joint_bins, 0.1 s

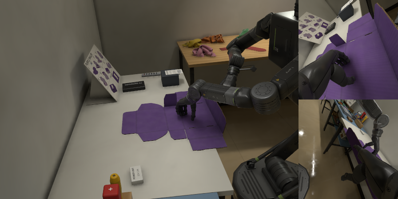R joints 31 52 -67 136 26 -53 28, 295 -66 831, 10 12 -99, 60 78 16, 96, tips 15 14 124, 27 143 97, 4 153 102, -17 148 94, -39 124 85. L joints 65 25 -78 76 79 -49 -21, 533 24 817, 1 0 -100, -42 91 0, 51, tips 14 -13 124, 21 -80 125, 5 -79 125, -12 -80 122, -27 -82 109. Torso joints 301. Base. Camera 725 1232 1546, 0 -89 -45, -99 5 -10

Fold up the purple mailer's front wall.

137 129 132 131 140 122 127 188 128 129 127 126 103 135 129 99 128 129 109 131 134 102 132 128 128 128 128 128 128 128 126 128 128 128 128 128 128 128 128 128 128 128 128 128 128 128 128 128 128 128
